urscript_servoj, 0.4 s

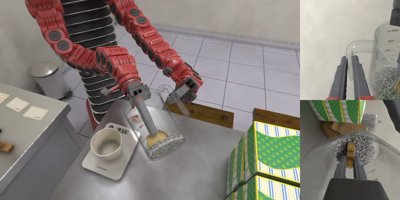R joints 1 20 -21 17 -45 -20 -75, 859 18 282, 96 2 -27, 27 0 96, 13. L joints 16 24 -4 4 128 -22 10, 849 81 374, 55 -62 56, -10 -71 -69, 9. Torso joints 545. Camera 1099 -82 695, -62 25 -74, 41 91 -4
servoj([0.0203, 0.3504, -0.3581, 0.2992, -0.7827, -0.3478, -1.3149]) # right
rq_move(214) # right
servoj([0.2727, 0.4229, -0.0686, 0.0620, 2.2288, -0.3778, 0.1796]) # left
rq_move(225) # left
set_torso([0.545])

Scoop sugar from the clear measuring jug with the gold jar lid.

servoj([-0.0146, 0.3314, -0.3336, 0.3060, -0.8222, -0.2921, -1.2875]) # right
rq_move(255) # right
servoj([0.2446, 0.4381, -0.0509, 0.0325, 2.2929, -0.4049, 0.0888]) # left
rq_move(255) # left
